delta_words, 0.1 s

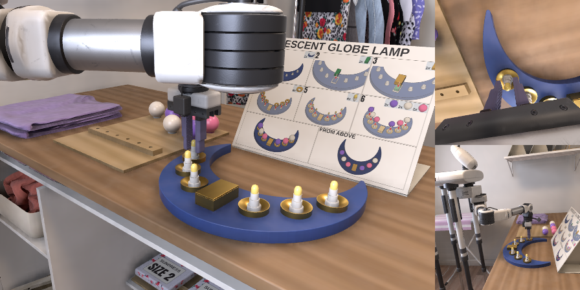R -47 281 778, 0 100 0, 77 0 -63, 24. Base. Camera 337, 0 34 94, 100 -1 0

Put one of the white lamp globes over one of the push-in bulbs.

R up 10 tipaway 0 B500500500
